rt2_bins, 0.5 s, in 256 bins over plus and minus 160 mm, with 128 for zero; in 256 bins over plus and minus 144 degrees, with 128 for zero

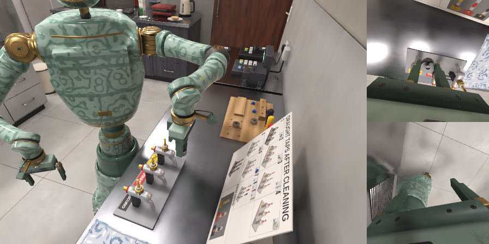R 327 -250 822, 0 0 -100, 0 -100 0, 110. L 508 267 1065, -1 -1 -100, 83 -56 0, 32. Base. Camera 987 142 1561, -76 20 -61, 24 97 2

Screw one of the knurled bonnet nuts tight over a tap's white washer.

0 128 128 128 128 128 128 0 172 45 150 128 128 141 200 128 128 128
